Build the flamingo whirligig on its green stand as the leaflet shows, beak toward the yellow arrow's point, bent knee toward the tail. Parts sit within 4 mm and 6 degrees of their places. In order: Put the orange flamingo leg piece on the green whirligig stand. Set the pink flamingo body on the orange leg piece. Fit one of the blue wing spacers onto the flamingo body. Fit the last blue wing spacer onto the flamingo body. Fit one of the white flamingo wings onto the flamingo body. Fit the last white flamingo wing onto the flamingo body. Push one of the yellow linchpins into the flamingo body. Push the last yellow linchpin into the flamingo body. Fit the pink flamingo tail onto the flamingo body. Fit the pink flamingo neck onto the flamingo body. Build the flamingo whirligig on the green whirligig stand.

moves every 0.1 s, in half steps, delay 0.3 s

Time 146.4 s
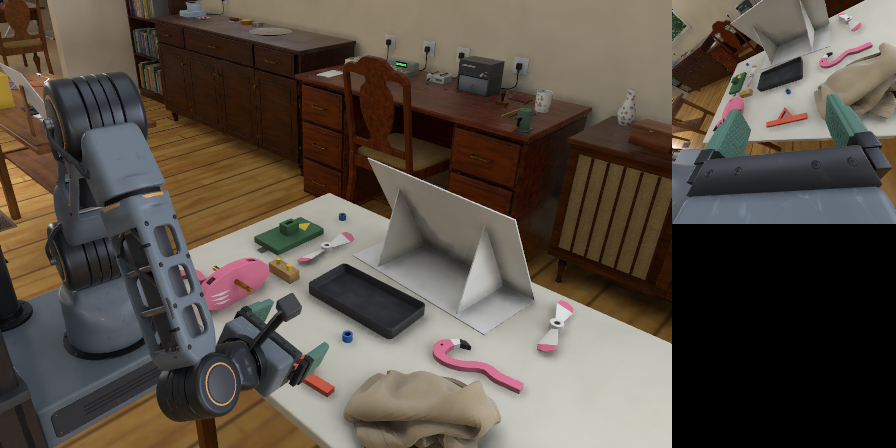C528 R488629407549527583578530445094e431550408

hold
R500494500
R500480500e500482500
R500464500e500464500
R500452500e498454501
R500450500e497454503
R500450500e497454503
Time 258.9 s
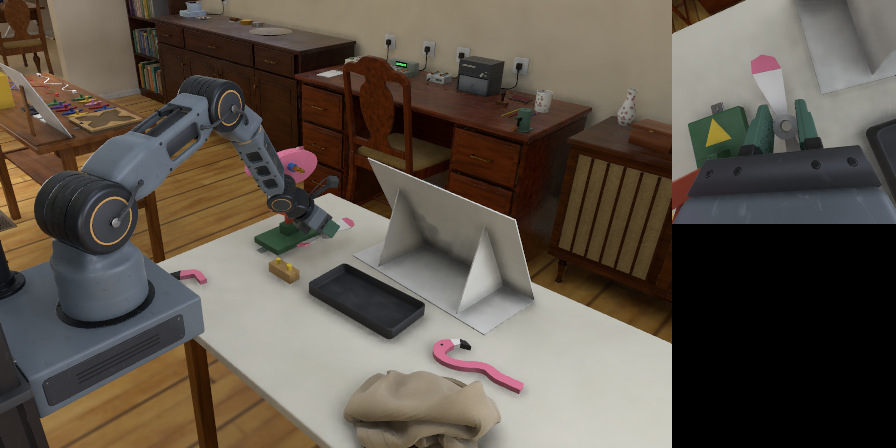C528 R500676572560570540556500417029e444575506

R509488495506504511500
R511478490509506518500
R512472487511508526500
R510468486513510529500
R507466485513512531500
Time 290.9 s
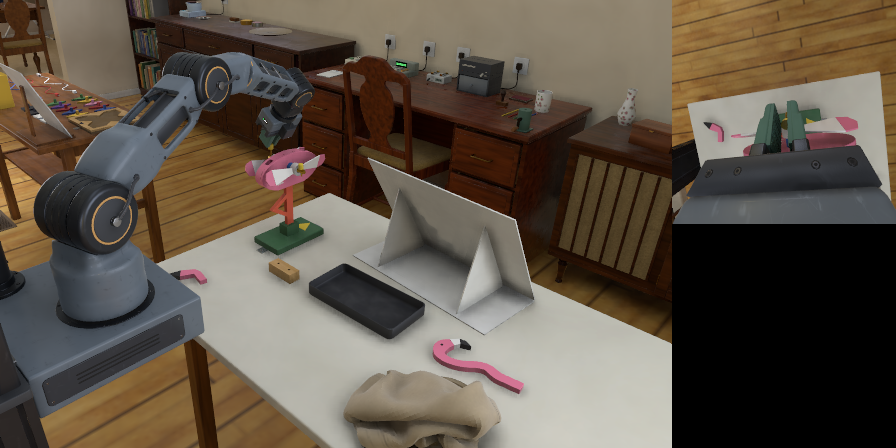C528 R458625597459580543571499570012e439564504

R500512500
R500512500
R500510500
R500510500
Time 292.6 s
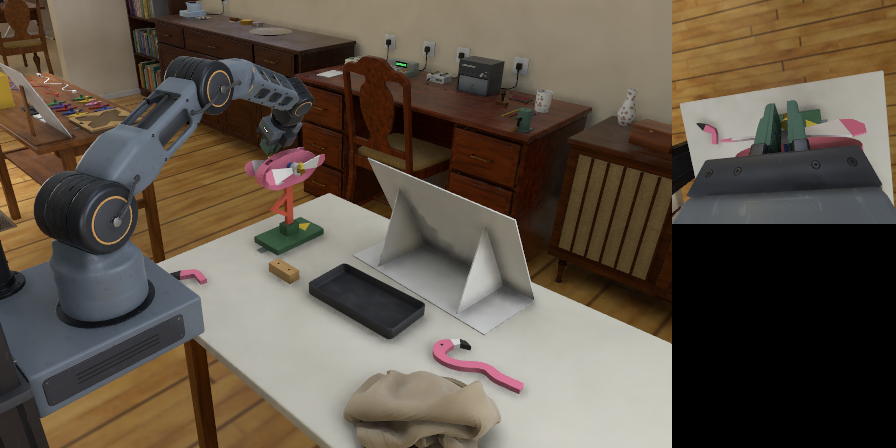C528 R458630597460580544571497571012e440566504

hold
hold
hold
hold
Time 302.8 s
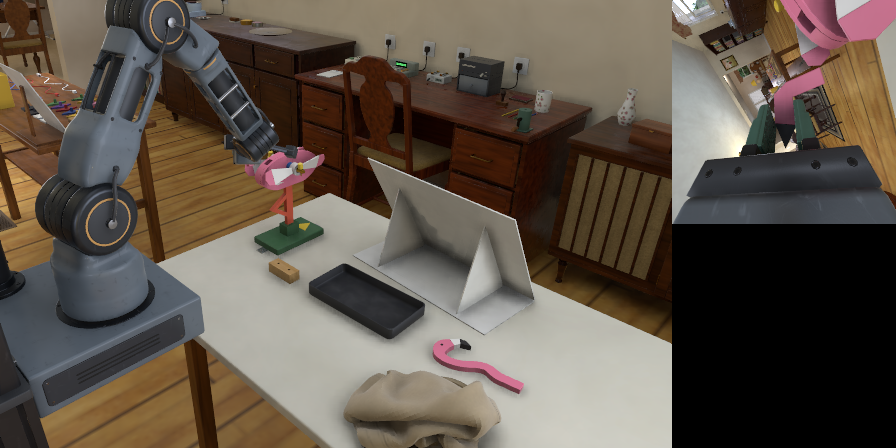C528 R447614564468535588498593463025e430533476

R523502511514500510500
R513502506508502504500
R505502502503502501500
hold
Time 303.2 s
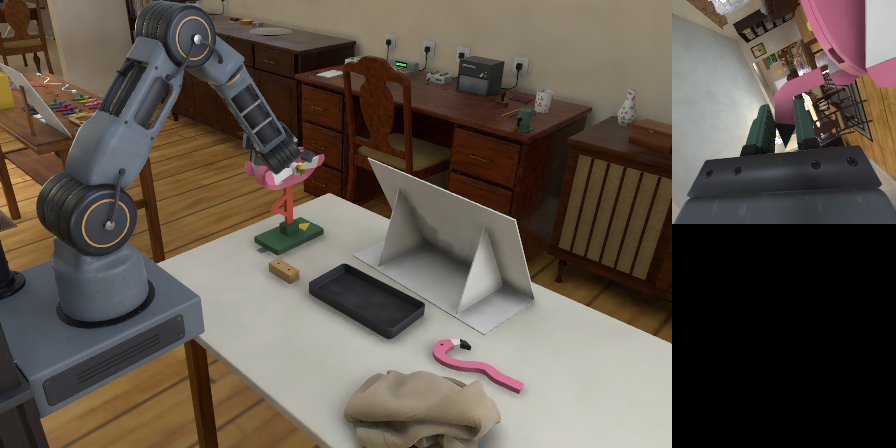C528 R456612569465513593485597481025e439540481

R500500500
hold
hold
hold
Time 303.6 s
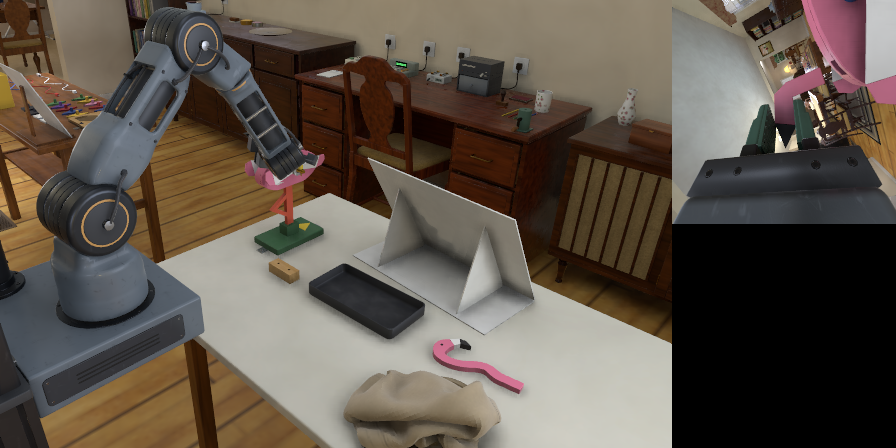C528 R458612570465509593483597484025e440542483

hold
R500506500
R500512500
R500512500
R500508500
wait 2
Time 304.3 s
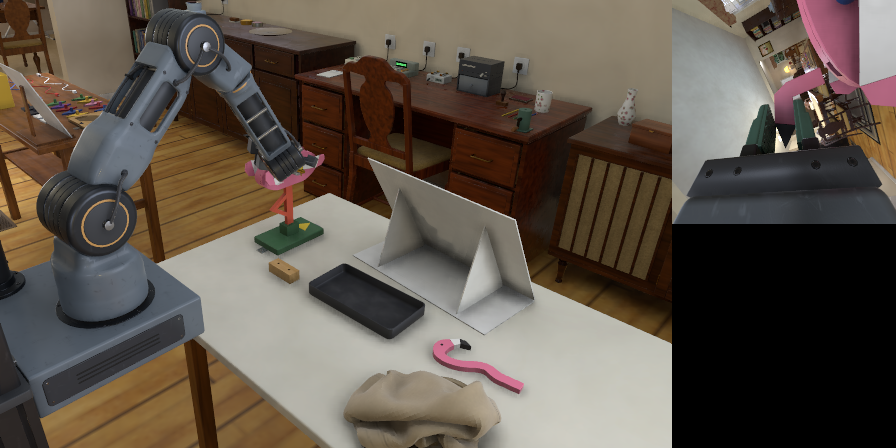C528 R458614570465509593483597484025e441542483

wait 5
R502502499
hold
R503504501
R501508502
R500510500
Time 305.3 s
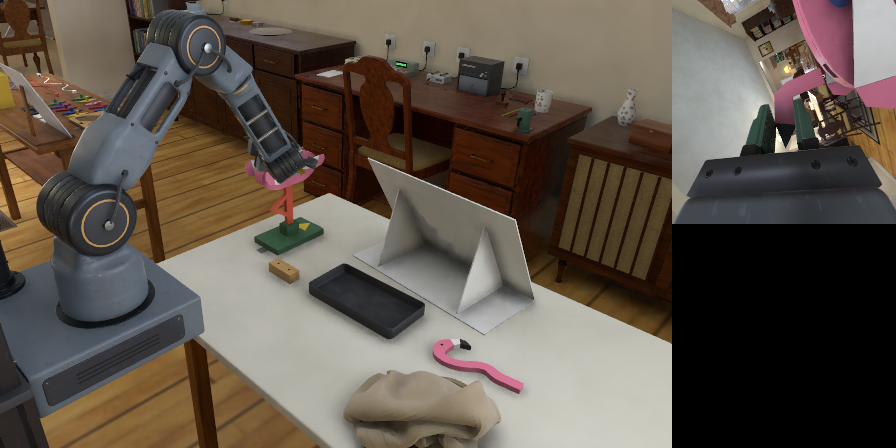C528 R458614570465509593483597484025e441543484

R500512500
R499512498
R500512500
R500512500
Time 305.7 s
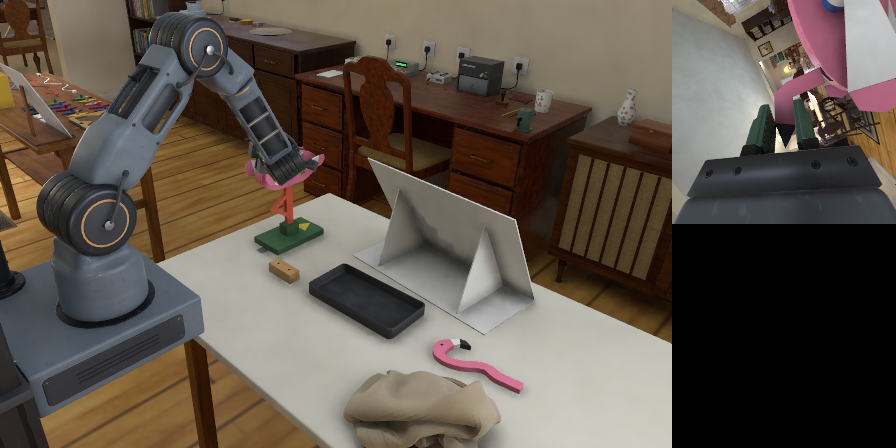C528 R458616570465509593483597484025e442544484

R500512500
R500512500
R500510500
R498512501
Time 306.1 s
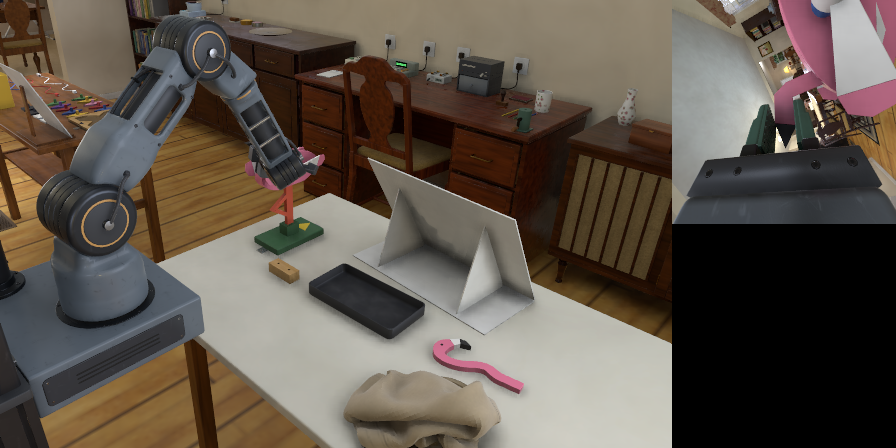C528 R458618570465509593483597484025e443546485

R500512500
R500512500
R500510500
R500510500
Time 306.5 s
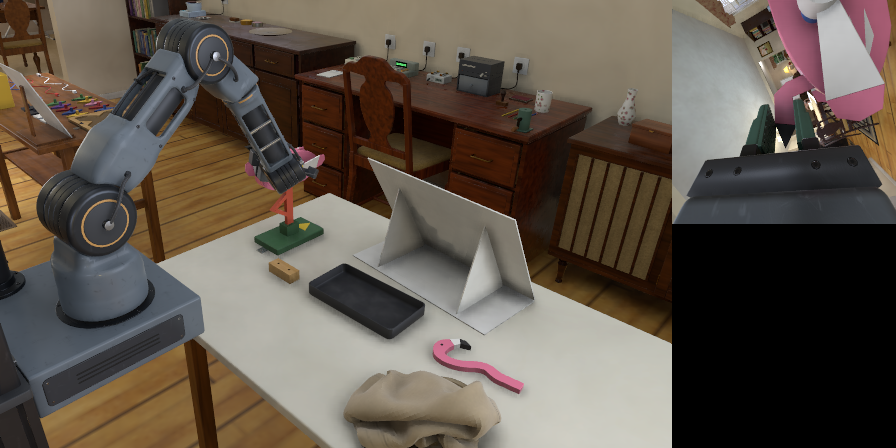C528 R458621570465509593483597484025e444547486

R500506500
hold
hold
R500500500500502500511
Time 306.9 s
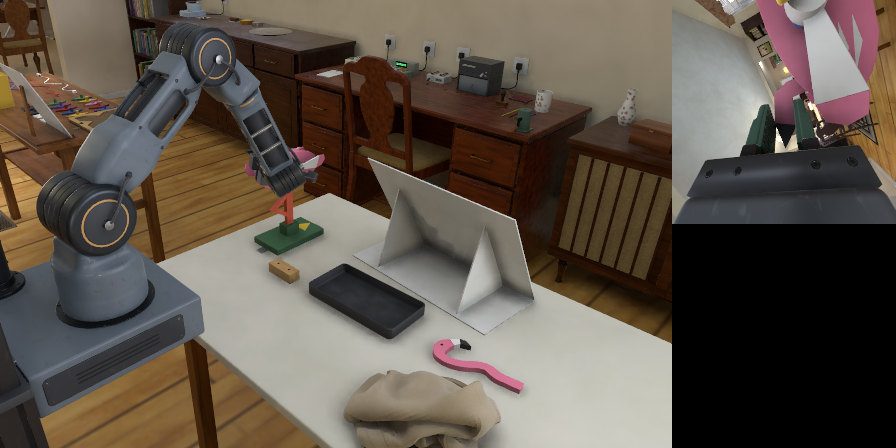C528 R458623570465509593483597484025e445548487

hold
R500500500500500500500
hold
hold
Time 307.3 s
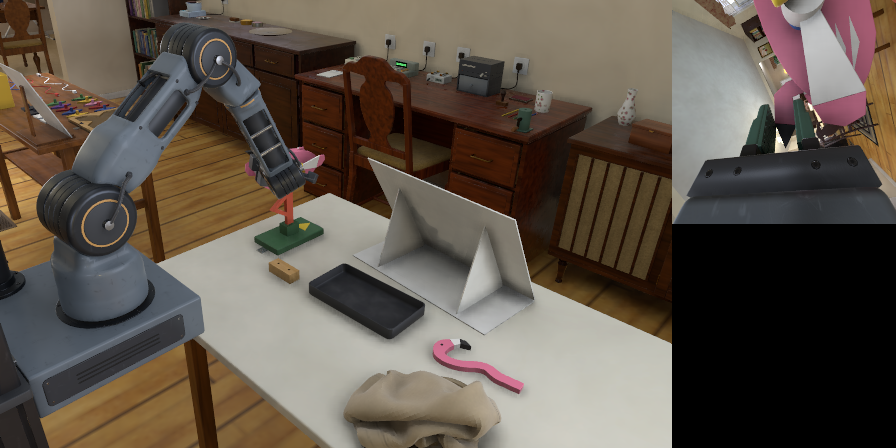C528 R458624570466509594483597484025e445549487

hold
hold
hold
hold
hold
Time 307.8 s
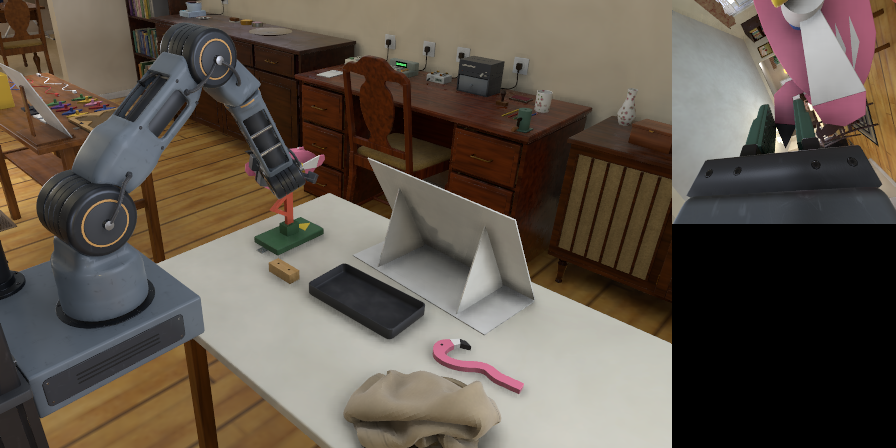C528 R458624570466509594483597484025e445549487

hold
hold
R500498483
R503494461
R514496438495502498500
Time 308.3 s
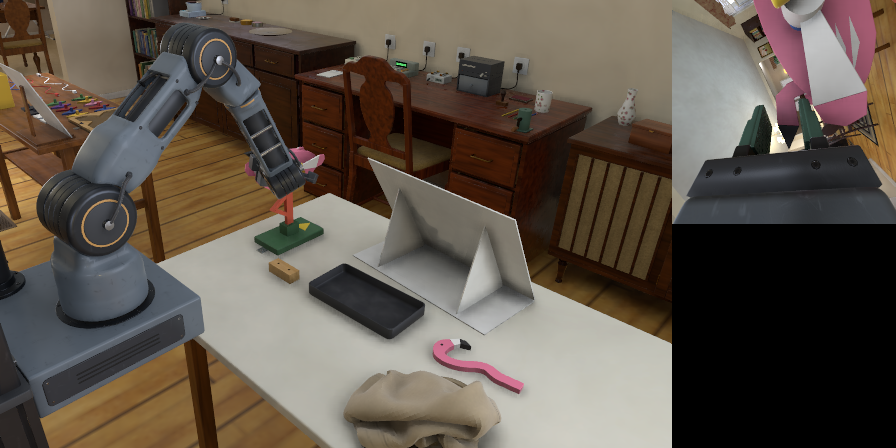C528 R458624570466509594483597484036e445549487

R528504426489504493500
R551518428479508489500
R571530438473510484507
R580536444468512482500
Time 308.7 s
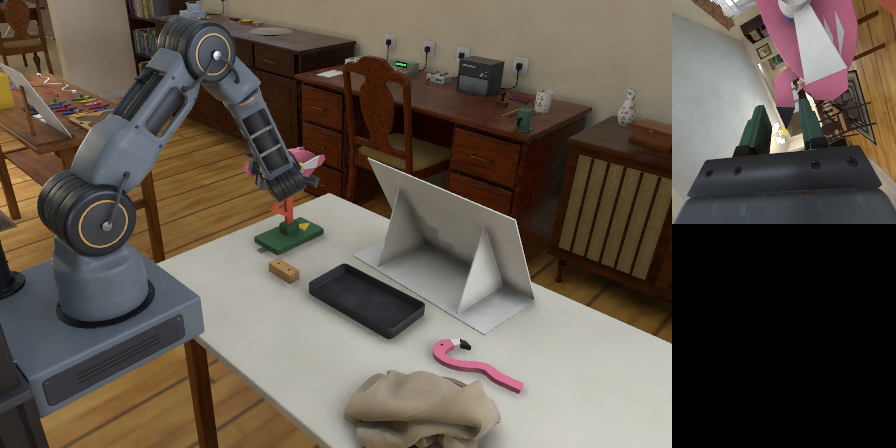C528 R460623561467512594484597482036e445546483

R580538444468512482500
R579536442468512482500
R579536442467514480500
R579536442467514480500
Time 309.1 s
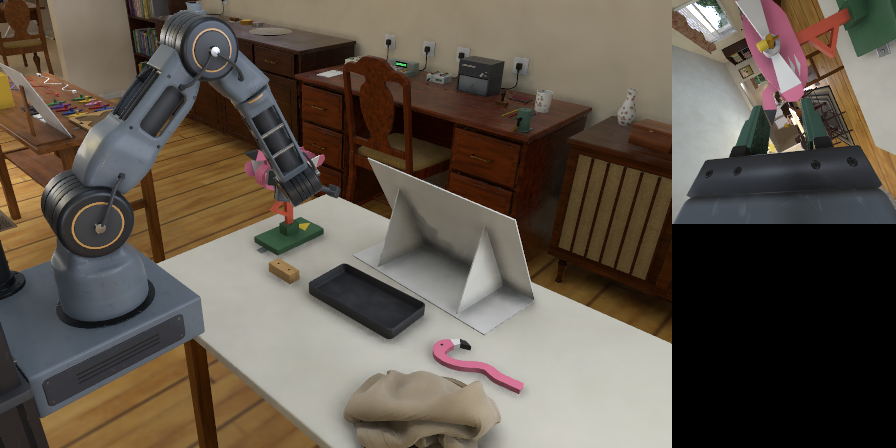C528 R474629547477533591492593464043e448542475

R579538442468512482500
R579538442468512482500
R578536440468514482500
R576532439469514479500
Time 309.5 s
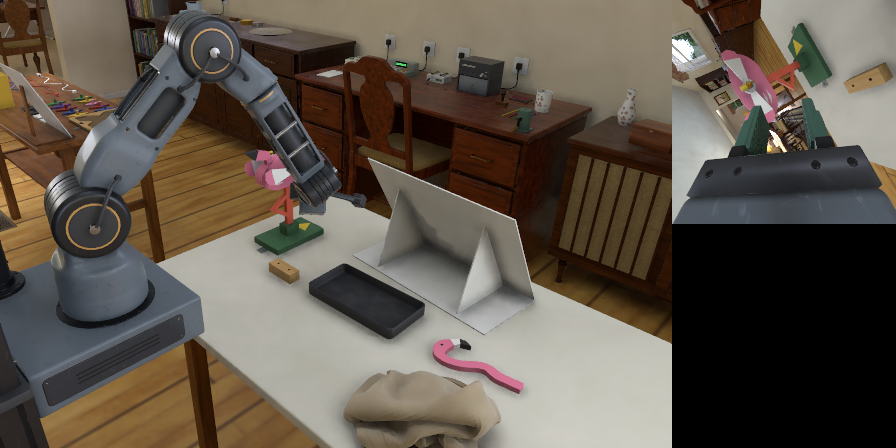C528 R490637535491556583500583444043e451541469

R576534439469514479500
R576534439469514479500
R573534437470514481500
R572532435469514479500
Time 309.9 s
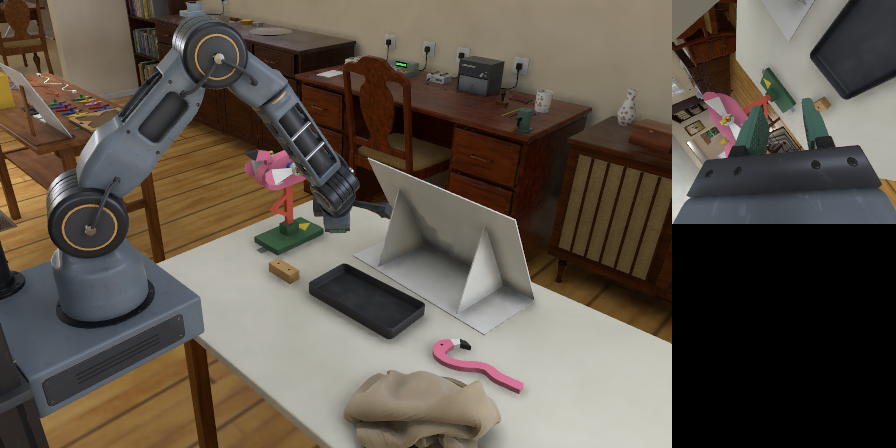C528 R507644522507573568504568427043e454542465

R572534434469514479500
R572534434469514479500
R571536432470514477500
R568536431472514476500
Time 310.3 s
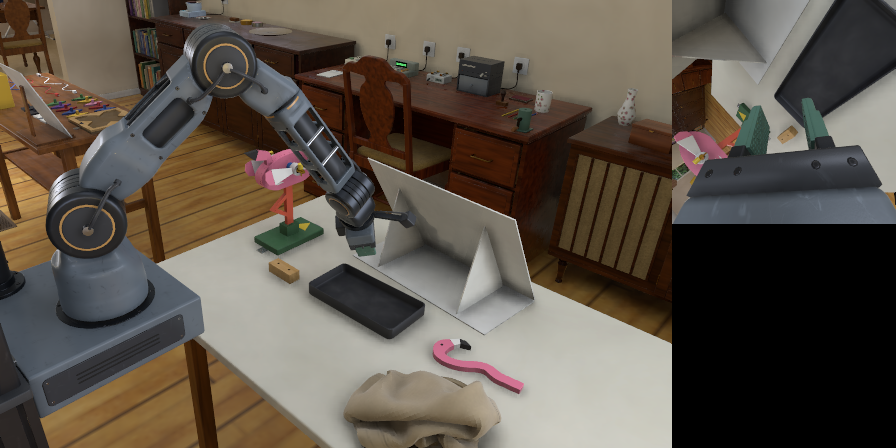C528 R522651508523584549504550413043e458545463

R565538427472514476500
R567538427473514473500
R564538426475514473500
R563538426477514472500
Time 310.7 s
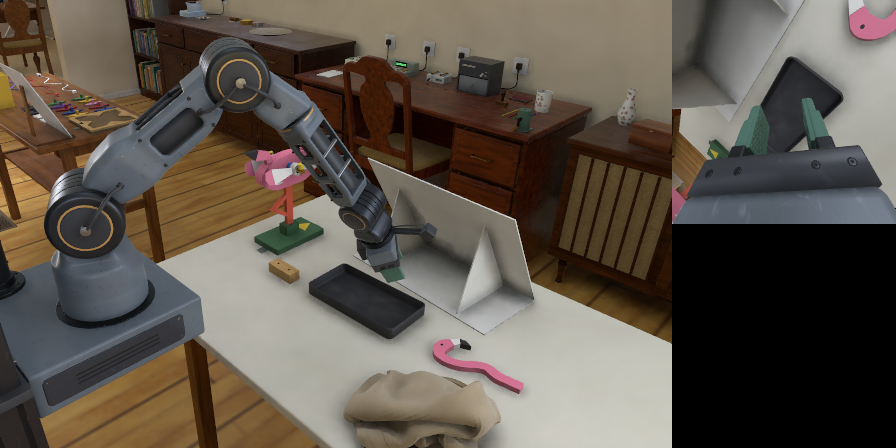C528 R536659494541587529501531405043e463550462

R561538427478512470500
R558540426480510469500
R556540425482510468500
R547536430485508471500
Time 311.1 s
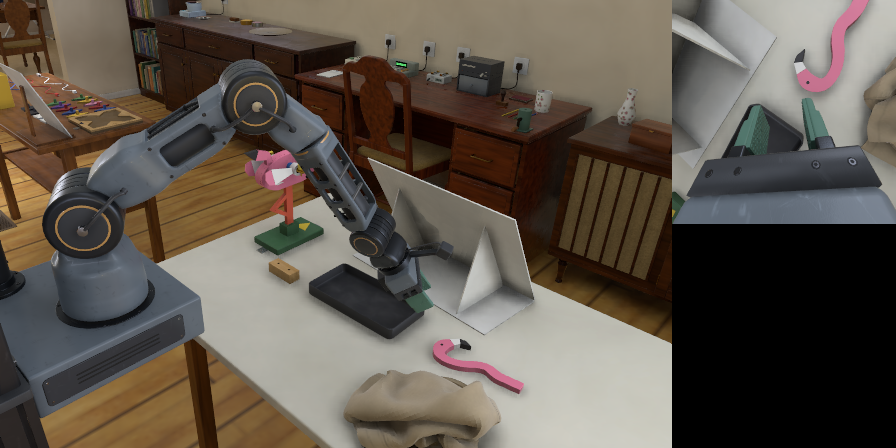C528 R550667478559581509496514401043e470558460

R536530442489506474500
R524520460491504482500
R511512479494502489500
R505504492
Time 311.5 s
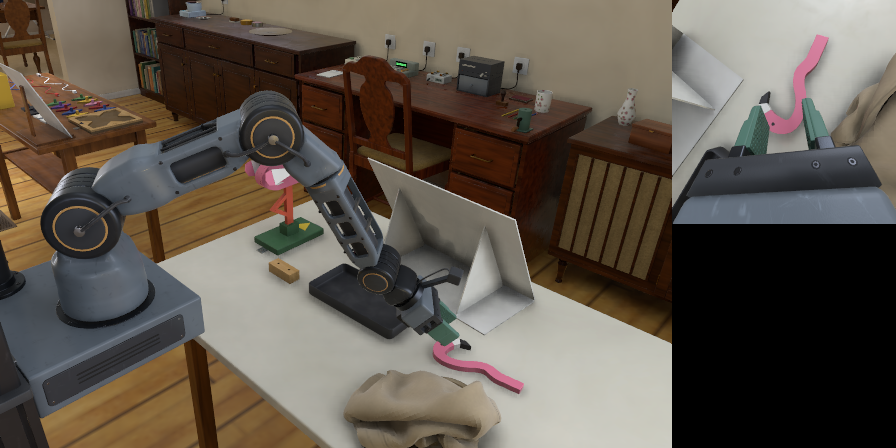C528 R561674462574567495491503400043e476569456

R501502497
hold
hold
hold
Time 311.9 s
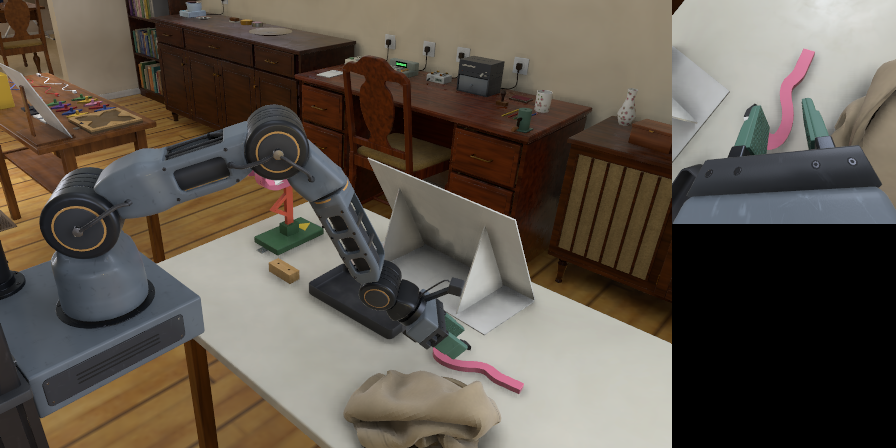C528 R563676458578562492490500401043e479574454

R513506500
R526514497500502500500
R541526496
R545534496500502500500
R537540497500502500500
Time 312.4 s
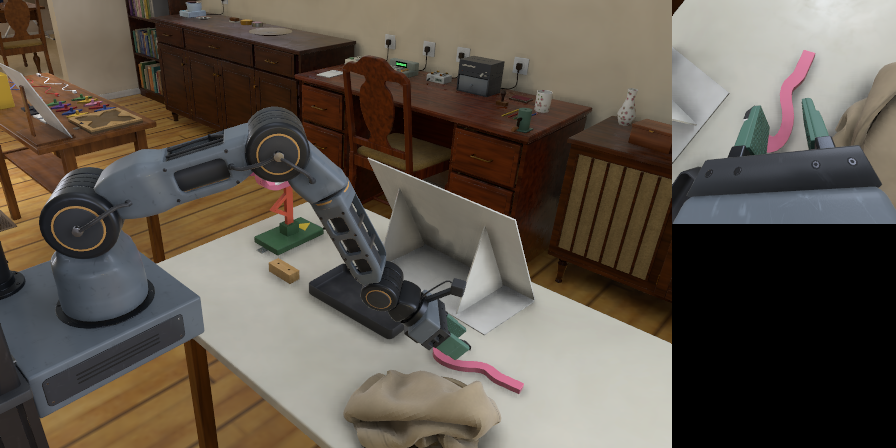C528 R565677458578562492490500401043e479575454

R523540498
R508528499
R502516499
hold
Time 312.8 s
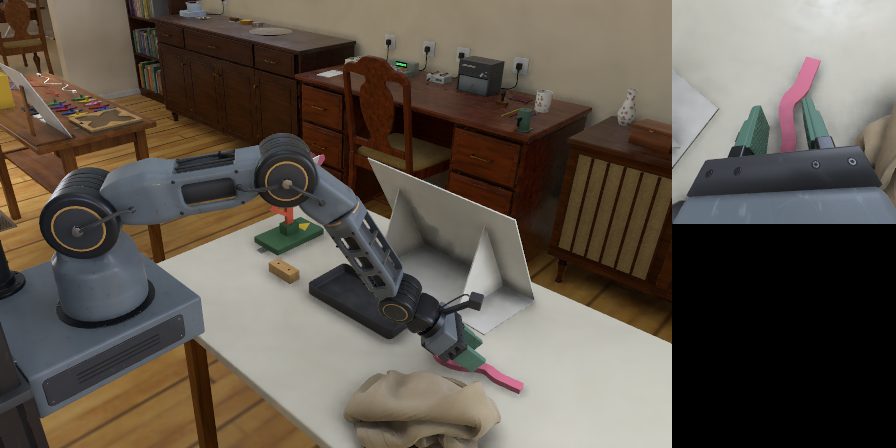C528 R573684457578562491488500401043e482586454

hold
hold
R500500500500500500460
R500500500500500500460
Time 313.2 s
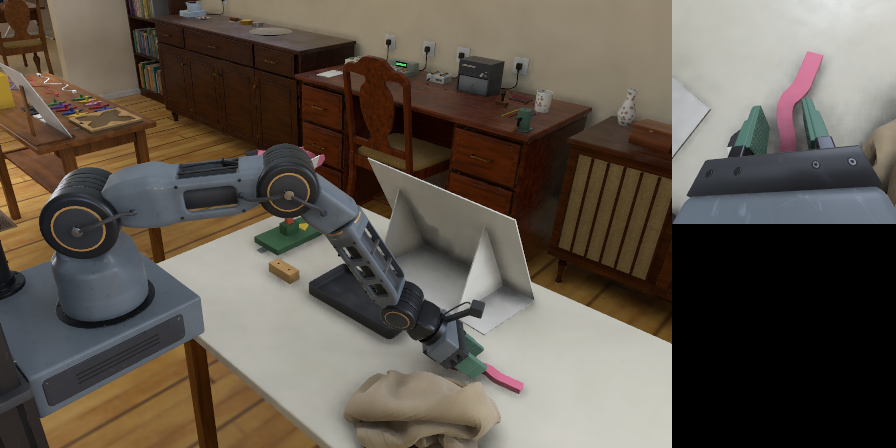C528 R574687457578562491488500401043e482591454

R500500500500500500460
R500500500500500500462
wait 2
R500498500
R500486500
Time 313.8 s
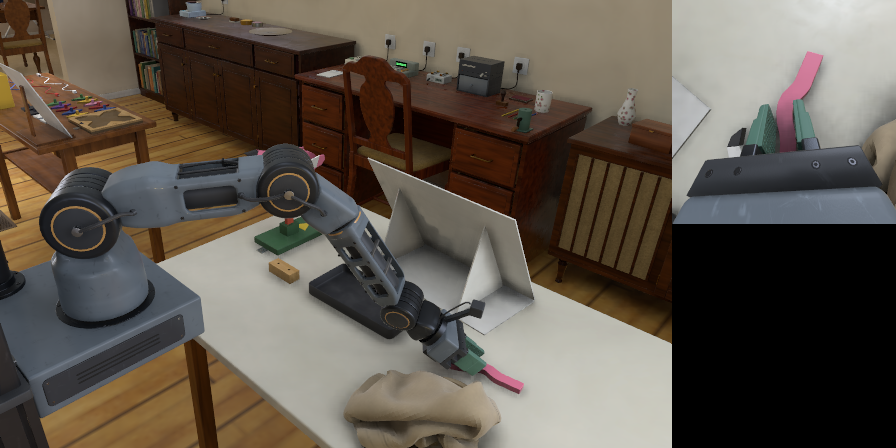C528 R574687457578562491488500401021e482591454

R500472500
R500456500
R500450500
R500458500
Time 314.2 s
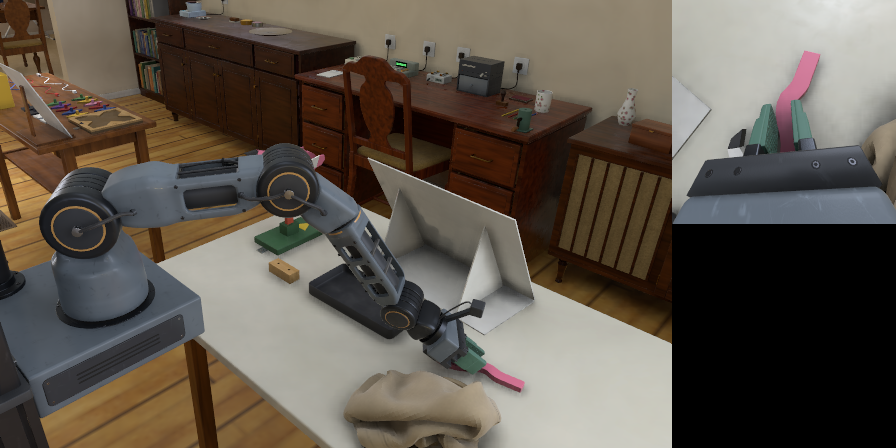C528 R574687457578562491488500401020e482590454

R500476500
R502490499
hold
hold
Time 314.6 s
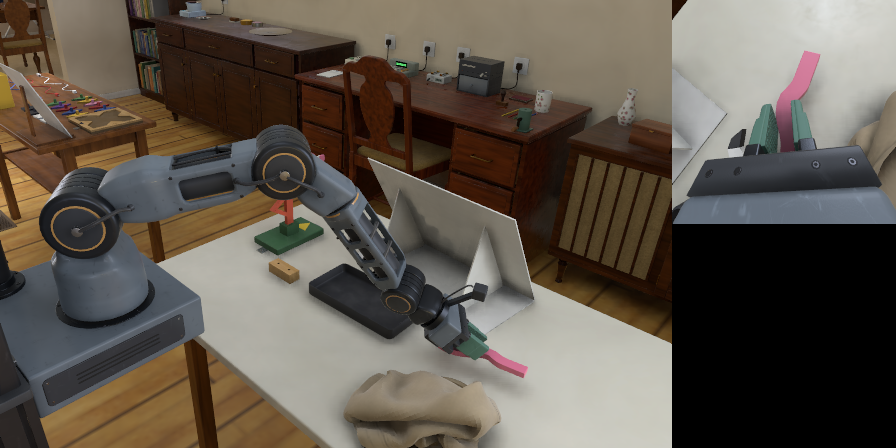C528 R574677457578562491488500401020e481582453

hold
R491494516506500504500
R480486533512498509500
R467474555517496513500
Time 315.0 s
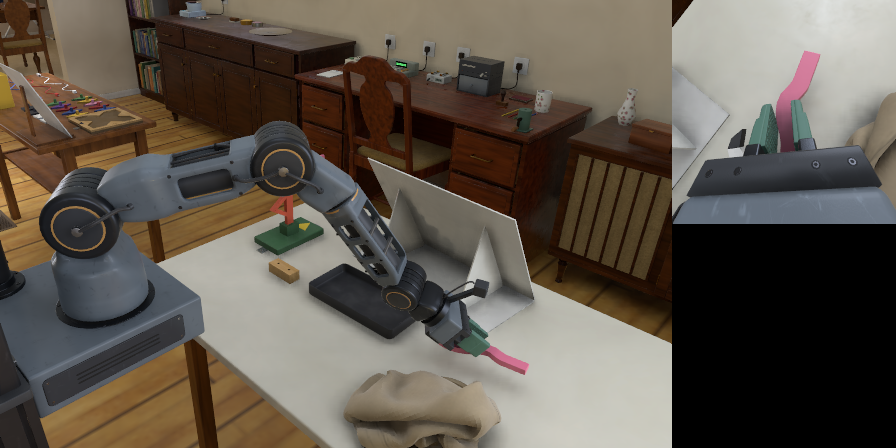C528 R574676457578562491488500401020e481581453

R458466571521496518500
R451460582525496521500
R447456587525496523500
R443454589526496525500
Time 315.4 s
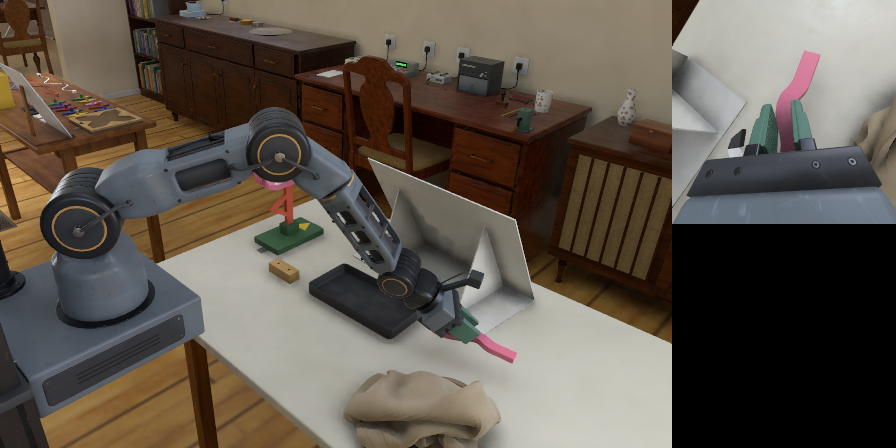C528 R569672465574567498490509401020e479576455

R443454589526496525500
R446456586523498523500
R448456585521498522500
R446456586522498524500
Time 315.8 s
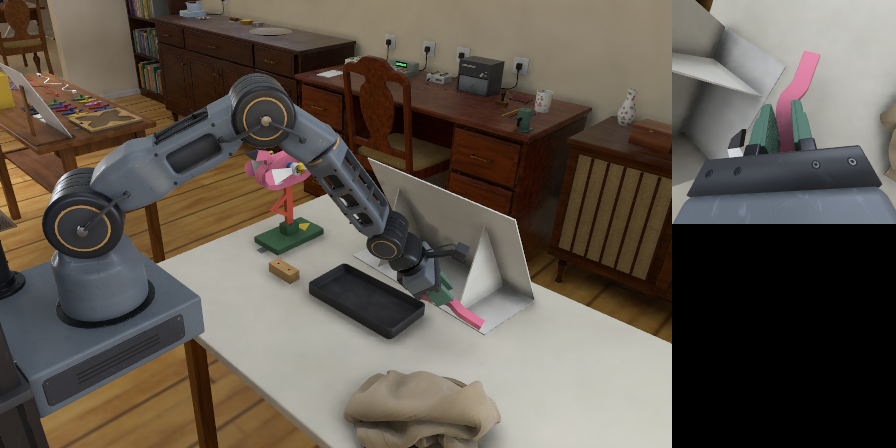C528 R558663483562577513489525404020e473564460

R445454588520500525500
R444454591520500525500
R444454591518500525500
R444454591518500525500
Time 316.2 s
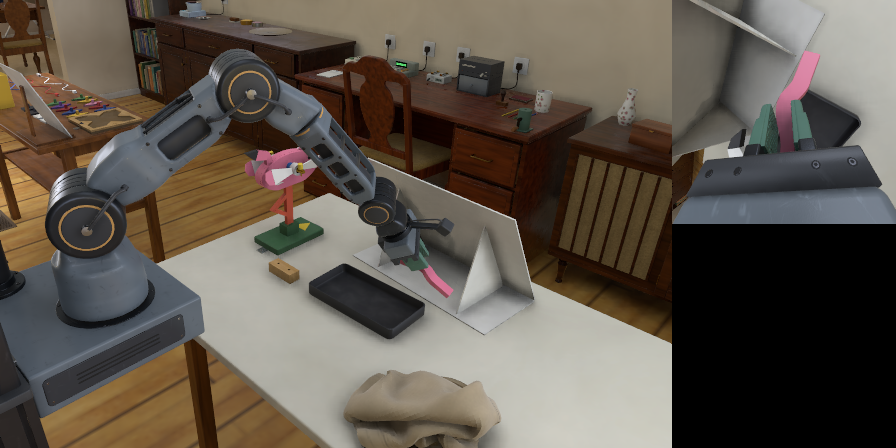C528 R547654501549583527485538409020e466555465

R445454590517502524500
R445452590517502524500
R445450588515502524500
R444448586515502524500
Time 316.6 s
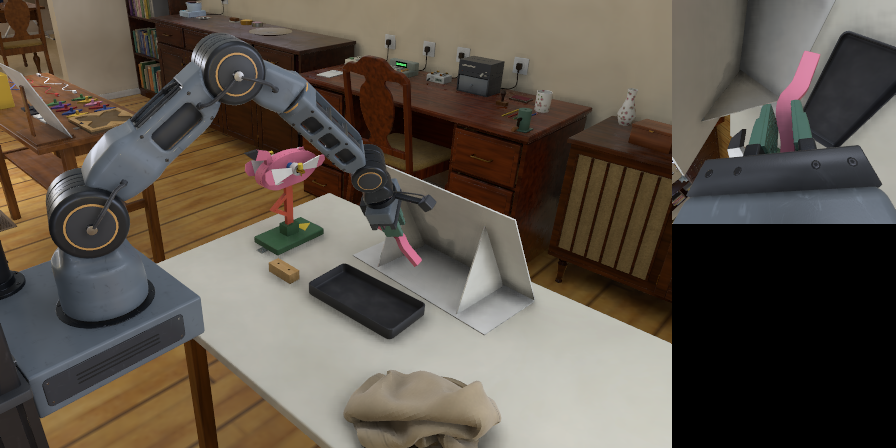C528 R535645520534586537478546414020e460550470

R444446586515502524500
R445442584515502522500
R447440583513502523500
R446440581513504523500
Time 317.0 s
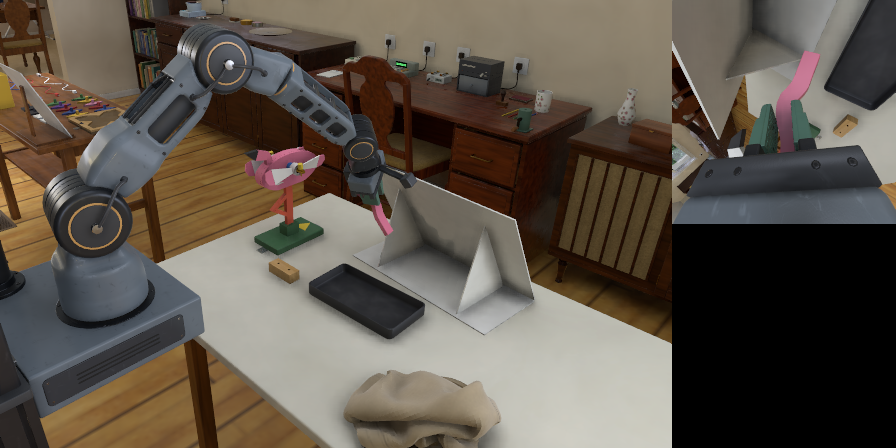C528 R523634538520586546468551420020e454547474

R448438579515504522500
R446436579515504522500
R446438579515504522500
R442444581515502522500
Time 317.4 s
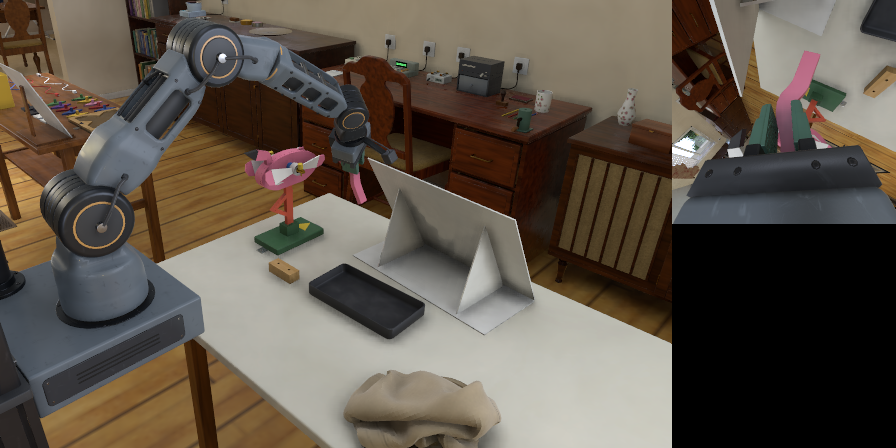C528 R512622555507584554457552426020e450545478

R441448583515502522500
R439456584513502523500
R437464585512504521500
R441476577511502519500
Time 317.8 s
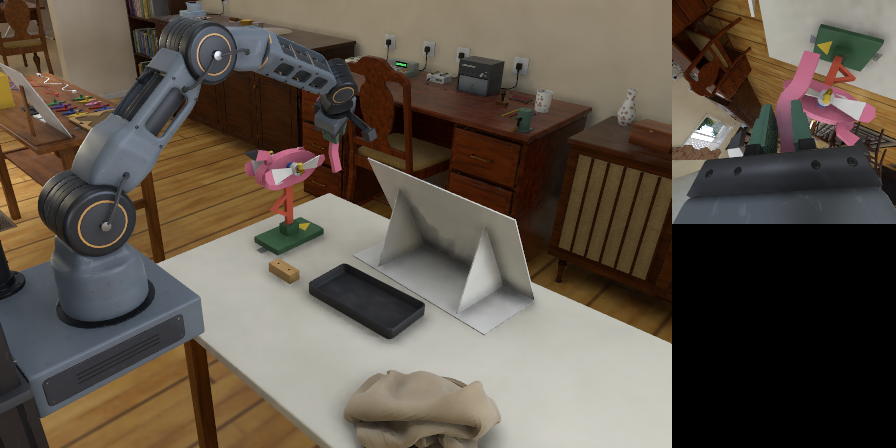C528 R500609572496578562448551432020e446546483

R447486566510502516500
R465494545508502510500
R479496525505502507500
hold
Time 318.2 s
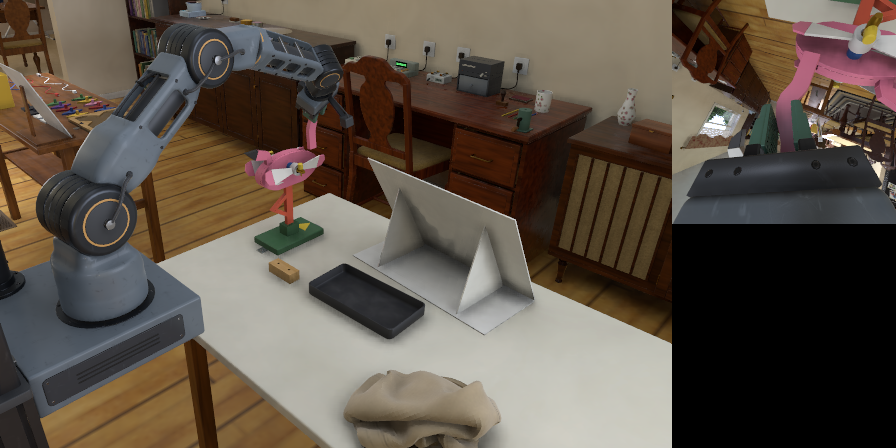C528 R487603589485571568439548437020e443549489

R499500503
hold
R500500500
hold
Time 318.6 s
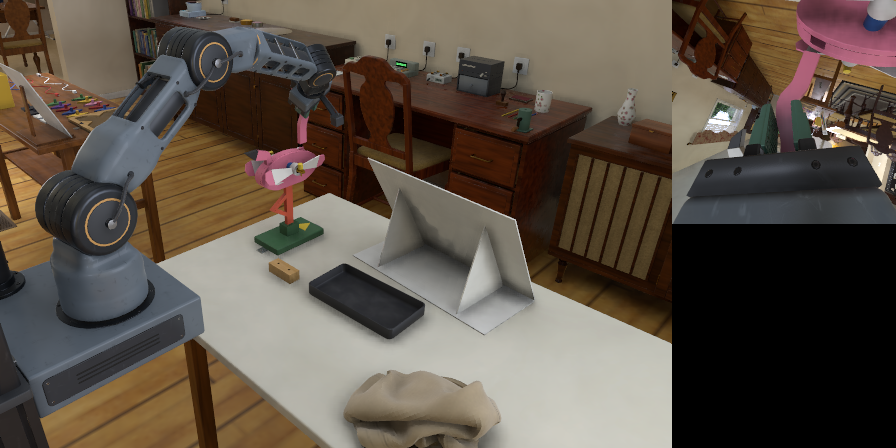C528 R483602594483569571436547439020e442551492

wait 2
R499506498500498500500
R499512496
R499514498500498500500
R499508498499498498500
hold
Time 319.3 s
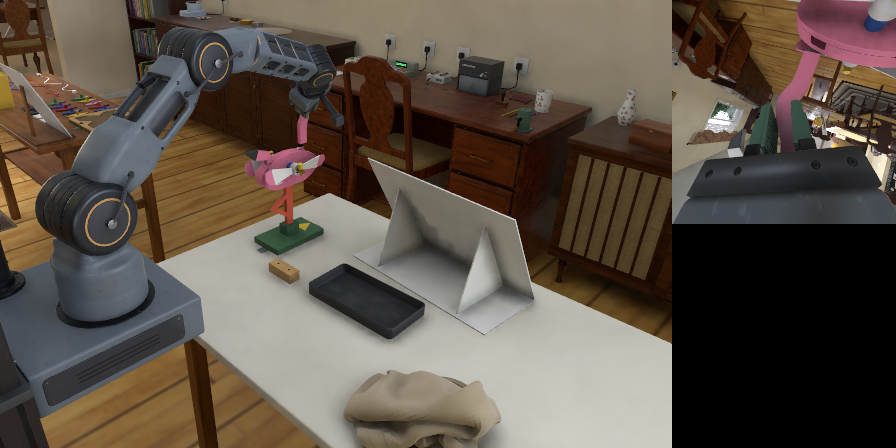C528 R483602594483569570437547439020e442551492

hold
R500500500
hold
hold
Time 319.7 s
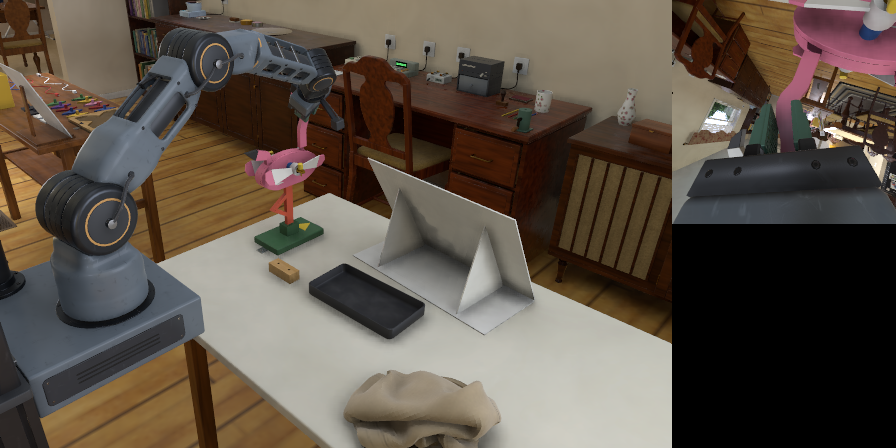C528 R483604593483569570438548438020e442551492

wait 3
R500502500501500502500
R500504500
R500508500
R500510500
R500512500
R500512500
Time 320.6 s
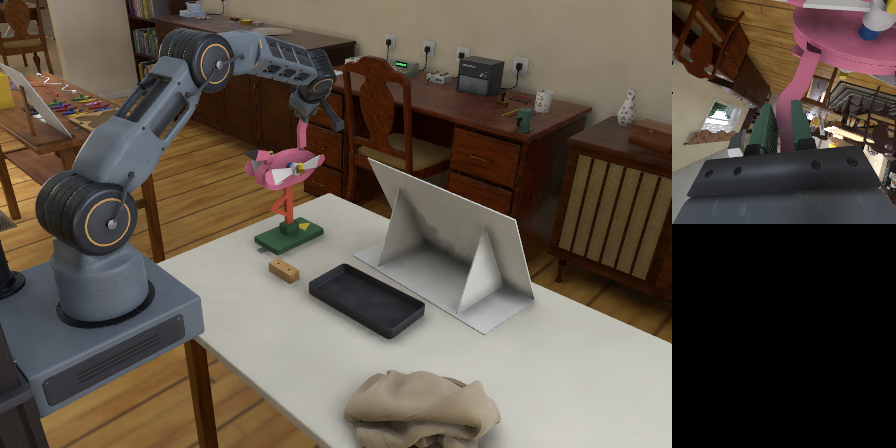C528 R483605594482569570438547438020e443552492

R500512500
R500512500
R500512500
R500512500
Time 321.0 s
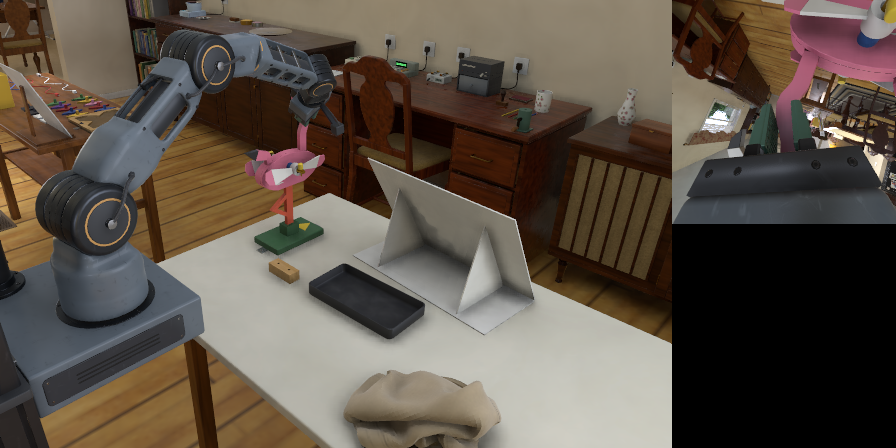C528 R483608594482569570438547438020e443552493

R500510500
R500510500
R500512500
R500512500
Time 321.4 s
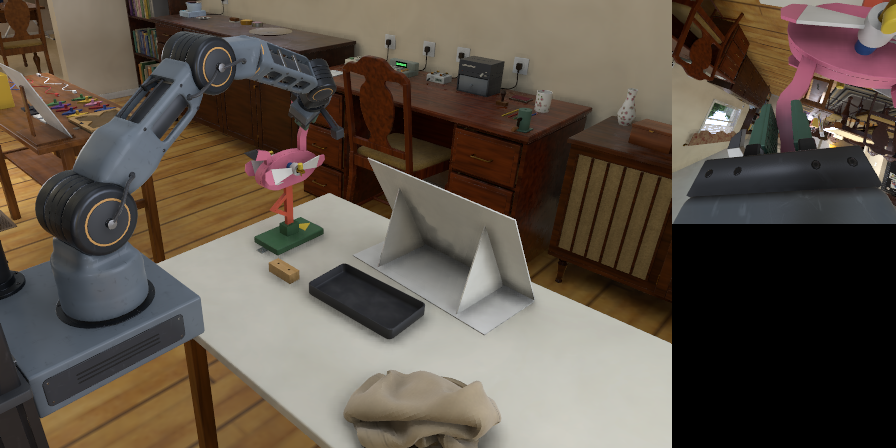C528 R483610594482569570438547438020e443553493

R500512500
R500512500
R500510500
R500506500
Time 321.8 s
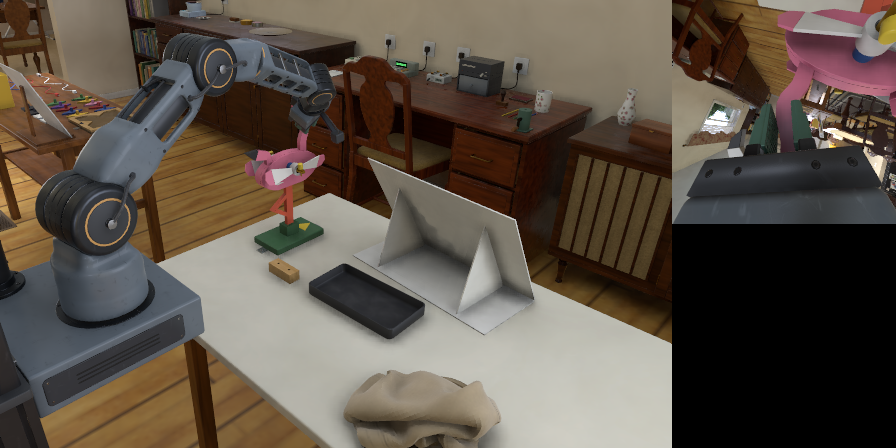C528 R483613594482569570438547438020e444554494

hold
hold
hold
R500500500502500499515
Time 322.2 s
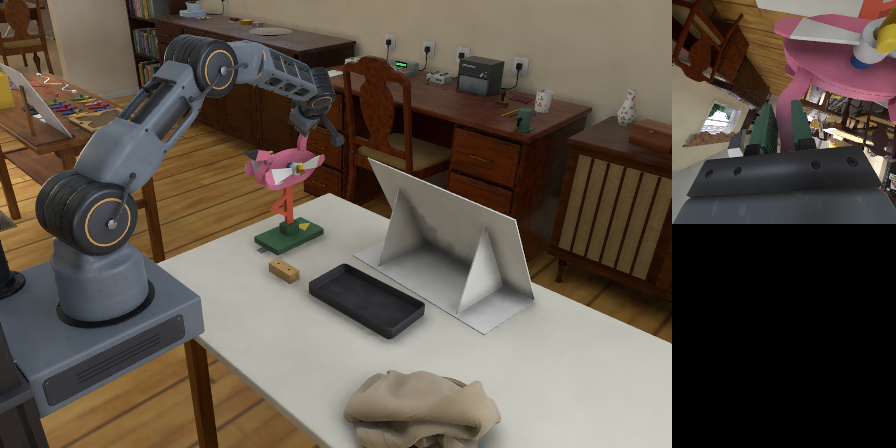C528 R483614594482569570438547438020e444554494

hold
R502500499500500500500
hold
hold
hold
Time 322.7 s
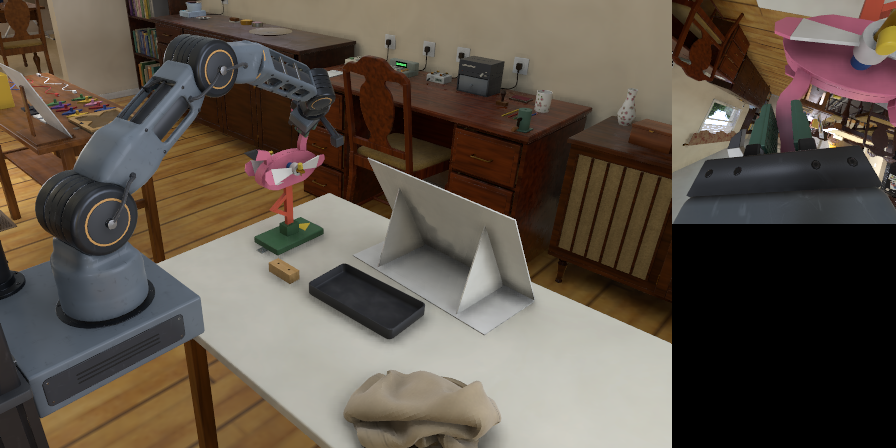C528 R483614594482568571438548438020e444554494

hold
hold
hold
hold
R507492485
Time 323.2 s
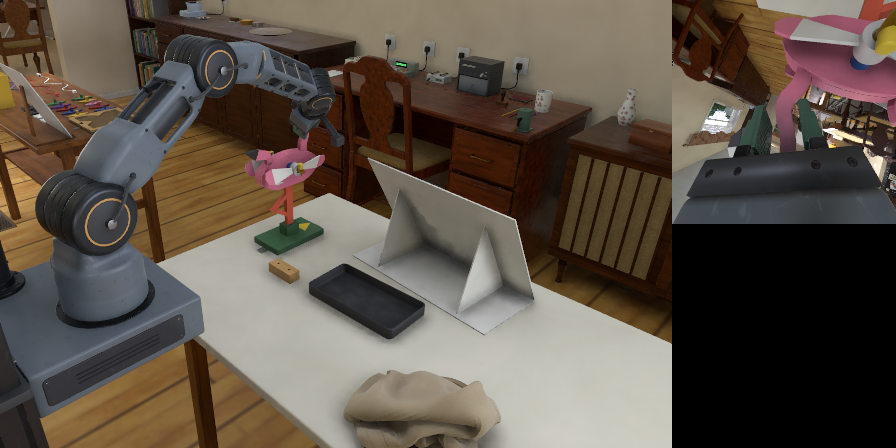C528 R483615594482569570438548438035e444554494

R516482469
R521474448499494496500
R517472436497488491500
R502480435492480484500
R484488444489472481525
